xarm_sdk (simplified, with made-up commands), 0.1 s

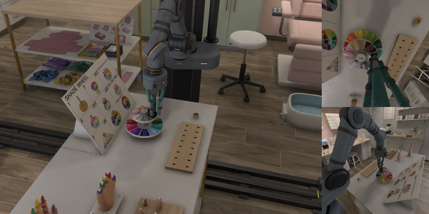R 559 -149 127, 0 0 -100, -66 75 0, 19. Base. Camera 1769 -139 985, -82 1 -57, 1 100 1
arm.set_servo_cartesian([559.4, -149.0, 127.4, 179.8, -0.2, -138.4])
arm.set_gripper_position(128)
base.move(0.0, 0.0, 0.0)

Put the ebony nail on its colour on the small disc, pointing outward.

arm.set_servo_cartesian([558.1, -148.5, 121.4, 179.8, -0.2, -137.4])
arm.set_gripper_position(1)
base.move(0.0, -0.2, 0.0)
